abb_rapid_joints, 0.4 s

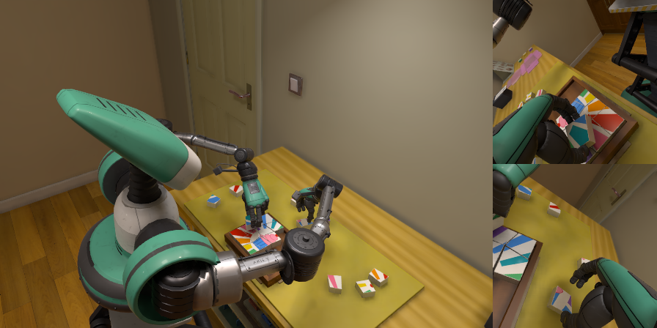R joints 85 7 -87 53 107 -56 -44, 569 98 79, 0 0 -100, 13 99 0, 47, tips 15 16 124, 23 77 126, 6 78 125, -10 40 66, -21 39 59. L joints 79 67 -82 118 110 -62 -52, 375 139 102, 0 0 -100, 9 100 0, 43, tips 15 -18 124, 23 -76 125, 6 -76 125, -10 -41 60, -22 -41 54. Torso joints 284. Base. Camera -35 -703 947, 35 76 -55, 90 -43 -2
T_ROB_R: MoveAbsJ [85.1,6.7,-87.4,53.2,106.6,-56.4,-44.4], vmax, fine, tool0;
T_ROB_R: g_MoveTo 46.7;
T_ROB_R: Set_thumb [14.8,16.0,124.2];
T_ROB_R: Set_index [23.2,77.5,125.5];
T_ROB_R: Set_middle [6.3,77.9,125.2];
T_ROB_R: Set_ring [-10.0,40.1,66.0];
T_ROB_R: Set_little [-21.0,39.3,59.3];
T_ROB_L: MoveAbsJ [79.2,66.9,-82.4,118.5,109.7,-61.5,-52.0], vmax, fine, tool0;
T_ROB_L: g_MoveTo 43.0;
T_ROB_L: Set_thumb [15.3,-18.4,124.0];
T_ROB_L: Set_index [23.4,-76.4,124.9];
T_ROB_L: Set_middle [6.5,-76.4,124.9];
T_ROB_L: Set_ring [-9.7,-41.0,60.1];
T_ROB_L: Set_little [-21.7,-40.6,54.2];
Set_torso [283.6];
Set_base [0.0,0.0,0.0];

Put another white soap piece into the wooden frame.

T_ROB_R: MoveAbsJ [85.3,6.3,-88.2,52.4,106.8,-55.7,-44.6], vmax, fine, tool0;
T_ROB_R: g_MoveTo 46.5;
T_ROB_R: Set_thumb [15.0,15.9,124.0];
T_ROB_R: Set_index [23.3,77.4,125.6];
T_ROB_R: Set_middle [6.9,77.6,125.0];
T_ROB_R: Set_ring [-10.1,40.1,66.1];
T_ROB_R: Set_little [-20.7,39.4,59.4];
T_ROB_L: MoveAbsJ [80.3,67.8,-86.3,133.9,75.1,-49.8,6.5], vmax, fine, tool0;
T_ROB_L: g_MoveTo 28.5;
T_ROB_L: Set_thumb [15.3,-22.6,123.4];
T_ROB_L: Set_index [23.2,-75.6,124.7];
T_ROB_L: Set_middle [6.4,-74.0,124.9];
T_ROB_L: Set_ring [-9.8,-41.1,60.0];
T_ROB_L: Set_little [-21.5,-40.6,54.1];
Set_base [0.0,0.1,0.0];
